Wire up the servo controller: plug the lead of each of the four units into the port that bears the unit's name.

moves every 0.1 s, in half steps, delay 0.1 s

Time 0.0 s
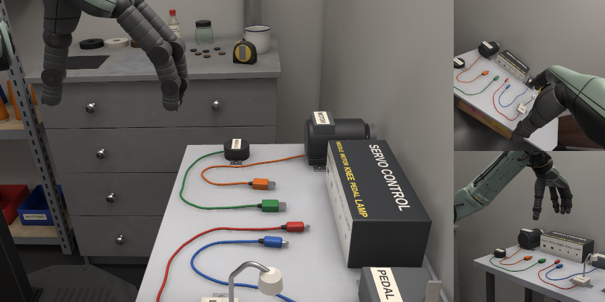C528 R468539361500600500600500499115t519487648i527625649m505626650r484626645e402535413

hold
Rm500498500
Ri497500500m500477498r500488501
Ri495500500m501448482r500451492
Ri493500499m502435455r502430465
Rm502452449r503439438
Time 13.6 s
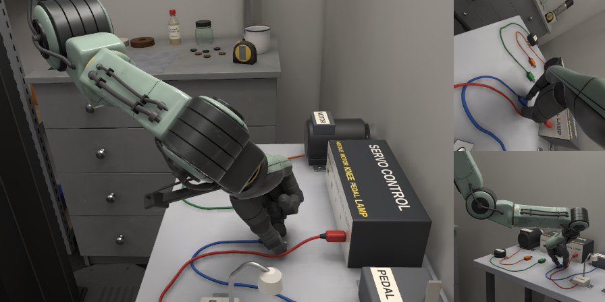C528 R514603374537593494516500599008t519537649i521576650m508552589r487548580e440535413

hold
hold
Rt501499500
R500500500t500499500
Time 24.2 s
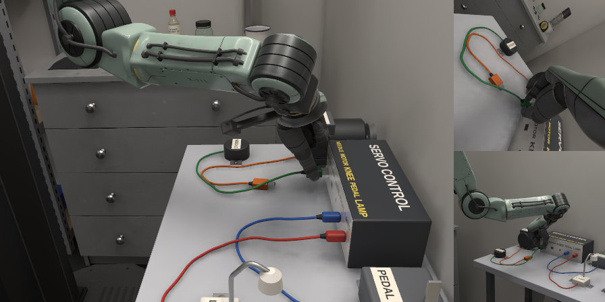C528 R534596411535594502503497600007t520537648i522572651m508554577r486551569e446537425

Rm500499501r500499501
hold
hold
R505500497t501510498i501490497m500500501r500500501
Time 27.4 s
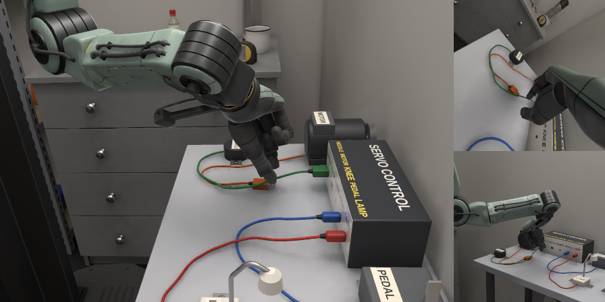C528 R516591403535593493520500598012t520534648i520579650m508551587r486549579e430541433

Rm500501502
R500504500m500501502
R504522498
R510540497501500502500
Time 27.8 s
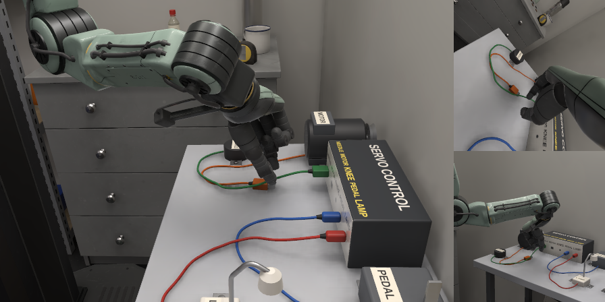C528 R516593403535593493520500598012t520534648i520579650m508552589r486549580e430541433

R512548501
R510546506
R508528521
R504510534
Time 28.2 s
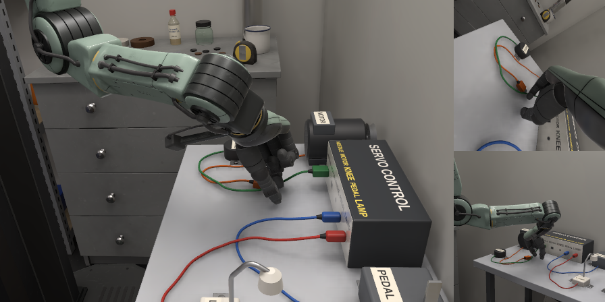C528 R518602405534594493520500598012t520534648i520579650m508552590r486549580e431541432

R499502538
R495502538500498500500
R480504528
R466504517
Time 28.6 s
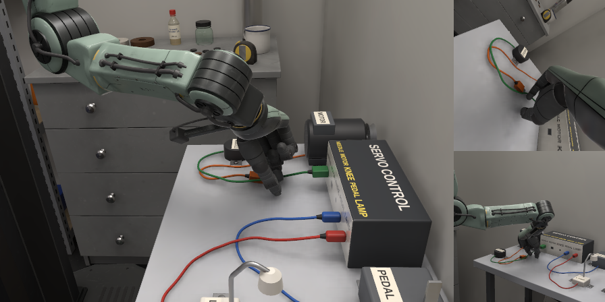C528 R517602412534594493520500598011t520534648i521577650m508552590r486549580e427542436

R459504512i500502500
R462502510i500503500
R478500505
R494502501
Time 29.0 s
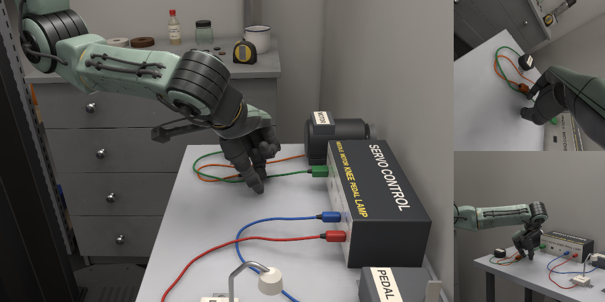C528 R510603414534594493520500598012t520534648i520579650m508553590r486549580e422543440

hold
hold
R498476501
R496452500
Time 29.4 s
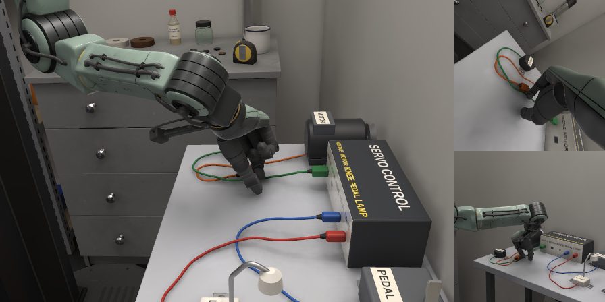C528 R510601414534594493520500598013t520534648i521579650m508553590r486549580e422543440

R492442502500496500500
R487448506500490500500i500499500
R480470514500478500500
R473492522501468502500
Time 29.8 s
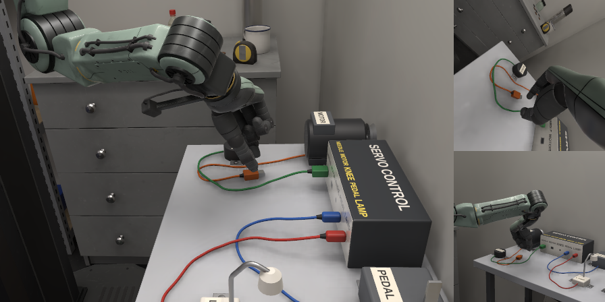C528 R507591416535594496511500599013t520534648i521579650m508553590r486549580e421543440

R470500524501464502500
R471502522500466500500
R476504519500474500500
R484502513501482502500
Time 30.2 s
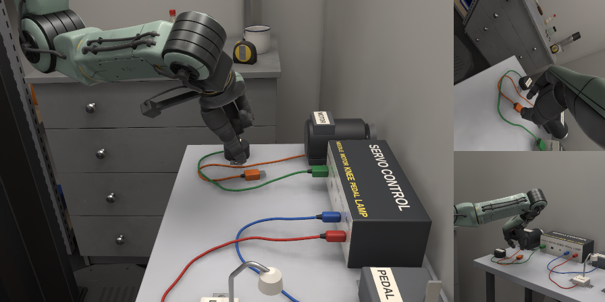C528 R501591421535594504487500599013t520534648i521579650m508553590r486549580e422543440

R492502506501490502500
hold
hold
hold
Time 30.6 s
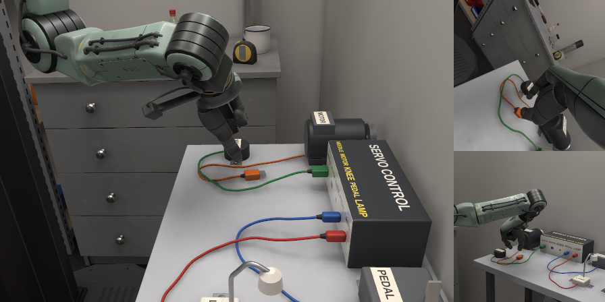C528 R500591422534594506482500598013t520534648i521579650m508553590r486549580e422543440

R518508500500504500500
R535520498500508500500
R533536499500506500500
R521546501
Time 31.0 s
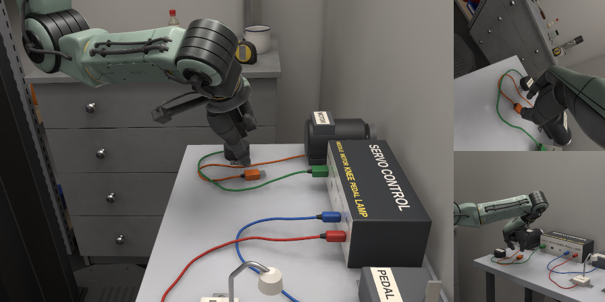C528 R505596422534594505486500599013t520534648i521579650m508553590r486549580e425542438

R510542502499502498500
R503532501
R500518500
hold
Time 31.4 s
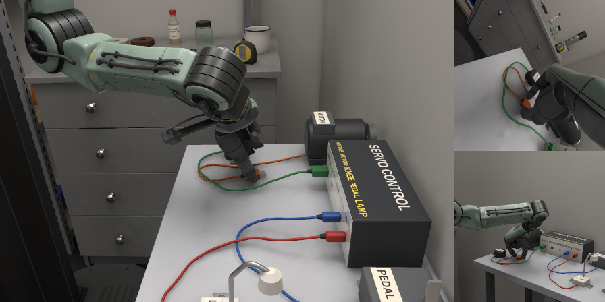C528 R507603422535594505487500599013t520534648i521579650m508553590r486549580e425542438

hold
hold
Ri500499500
Rt499503500i500496500
hold
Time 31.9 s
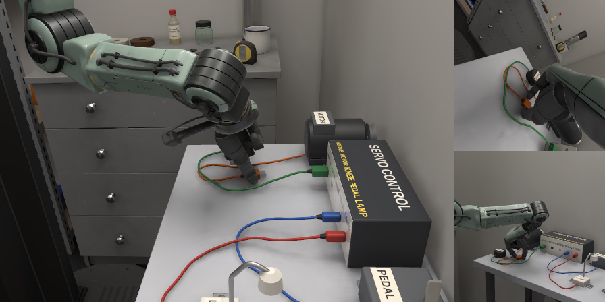C528 R507603422535594504487500599012t520534648i521578650m508553590r486549580e425542438

Rt500503500i500495500
Rt500503500i500495500
hold
Rt501500500i500498499
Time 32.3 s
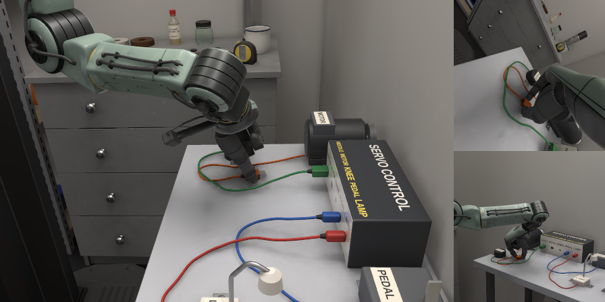C528 R507603422535594504487500599007t519537648i521574651m508553590r486549580e425542438

Rt501505499i501494498m500500498r500500498
Rt501510497i502490496m500499496r500500496
Rt501512497i502489497
R500496500t500510497i501491497m500500496r500500496
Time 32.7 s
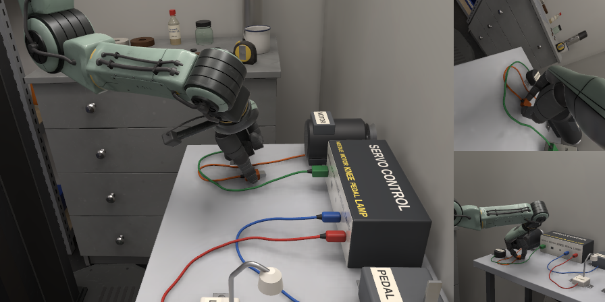C528 R507603422535594504487500599005t520538648i522572649m508552587r486549576e425542438

R500478500t500506499i500495499m500500496r500500497
R502458499t500504499i500496499m500500496r500500497
R508444494500502500500t501504499m500500496r500501497
R517442485503504501500t501505499i501495499m500500496r500501497
